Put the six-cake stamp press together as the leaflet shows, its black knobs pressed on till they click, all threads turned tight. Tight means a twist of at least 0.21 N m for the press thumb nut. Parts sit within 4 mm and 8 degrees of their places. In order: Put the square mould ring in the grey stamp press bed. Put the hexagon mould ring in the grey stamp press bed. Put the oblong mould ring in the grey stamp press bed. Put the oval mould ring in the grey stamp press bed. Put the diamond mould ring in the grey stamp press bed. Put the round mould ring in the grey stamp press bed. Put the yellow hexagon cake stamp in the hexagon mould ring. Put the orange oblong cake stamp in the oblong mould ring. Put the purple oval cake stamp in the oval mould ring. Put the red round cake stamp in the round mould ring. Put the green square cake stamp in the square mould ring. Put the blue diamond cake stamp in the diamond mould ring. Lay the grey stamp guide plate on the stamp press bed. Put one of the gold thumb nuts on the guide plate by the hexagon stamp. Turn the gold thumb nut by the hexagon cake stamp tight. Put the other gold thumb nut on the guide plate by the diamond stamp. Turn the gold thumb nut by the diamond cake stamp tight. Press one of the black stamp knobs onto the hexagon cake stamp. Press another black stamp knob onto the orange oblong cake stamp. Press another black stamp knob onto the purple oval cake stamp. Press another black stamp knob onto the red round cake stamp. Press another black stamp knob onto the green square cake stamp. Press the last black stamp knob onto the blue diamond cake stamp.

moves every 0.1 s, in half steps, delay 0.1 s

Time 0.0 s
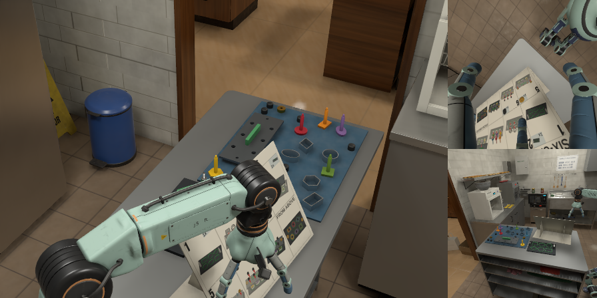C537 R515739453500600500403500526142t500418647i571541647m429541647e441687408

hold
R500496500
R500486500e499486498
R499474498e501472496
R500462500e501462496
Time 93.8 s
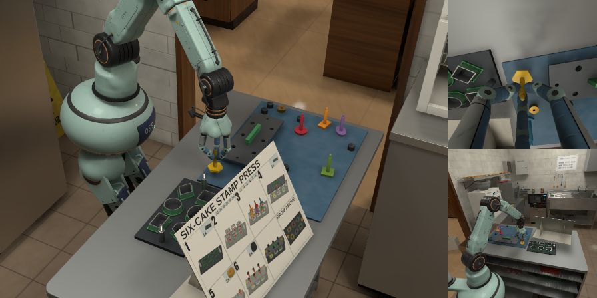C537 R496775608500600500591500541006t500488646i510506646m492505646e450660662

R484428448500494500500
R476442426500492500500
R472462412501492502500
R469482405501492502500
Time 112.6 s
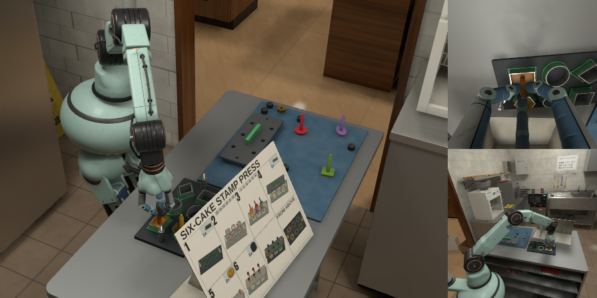C537 R459782549505600500587496549008t500489646i512506646m491505646e437683626

R500482500t500492500i506504500m492505500
R501464502
R518458515t500496501i503502501
R541460532t500498501
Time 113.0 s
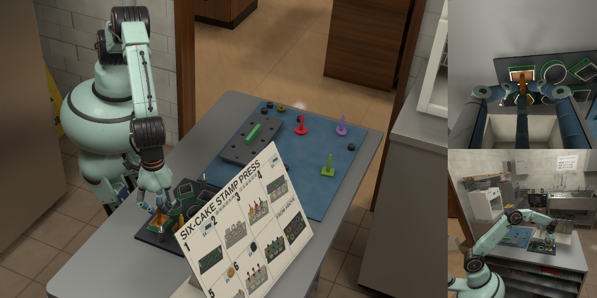C537 R459777549505600500587496549024t500480646i518510646m483509646e437680628

R562470550
R577478562
R584486566501500497500
R587492567501500496500
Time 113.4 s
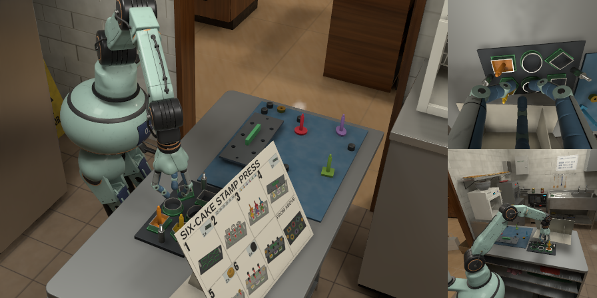C537 R471771559505600500587496549026t500479647i518510647m482510646e441675635

R585494568501502496500
R585494568501502496500
R583494568501502496500
R585494568500502494500
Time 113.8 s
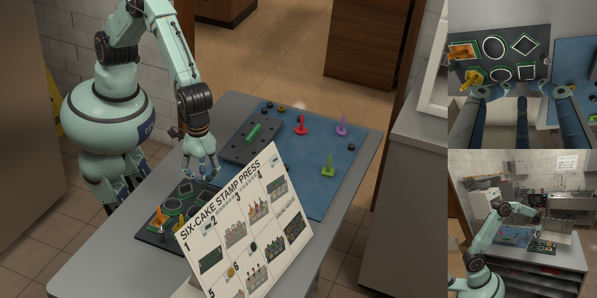C537 R492770576508600500587494548026t500479647i518510647m482510646e450669646

R585496568
R584498566501502496500
R585498568500502494500
R585498568500502494500
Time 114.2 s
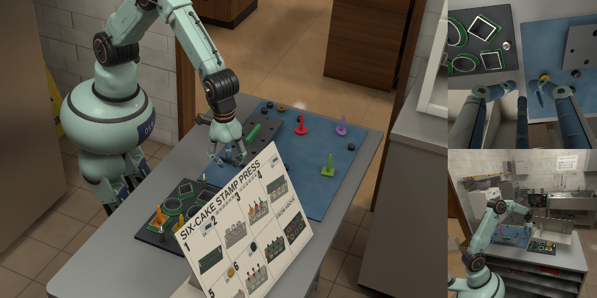C537 R510769591511599499588491547026t500479647i518510647m482510646e456667654

R585498568501502496500
R585498568501502496500
R585500568500502494500
R585500568500502494500
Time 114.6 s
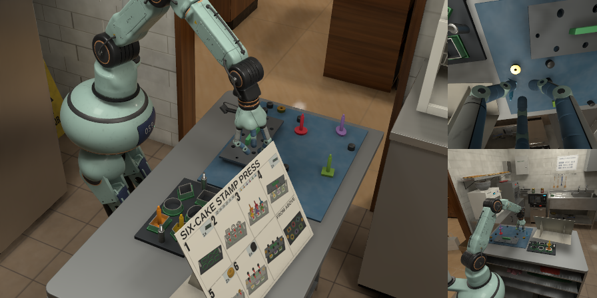C537 R529768607514599498588488545026t500479647i518510647m482510646e462668660

R585500568500502494500
R583502568
R586502570500500494500
R585502568500502494500
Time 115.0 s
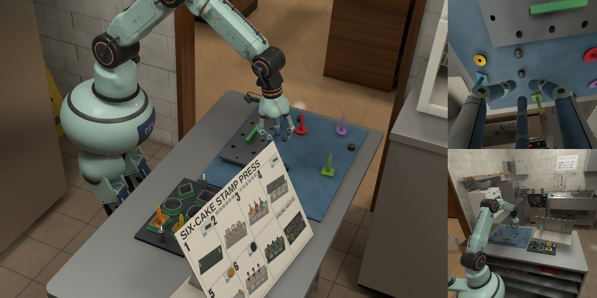C537 R545769620517599498589486544026t500479647i518510647m482510646e468670665

R585502568500502494500
R585502568
R585504568498502494500
R585506568498502494500
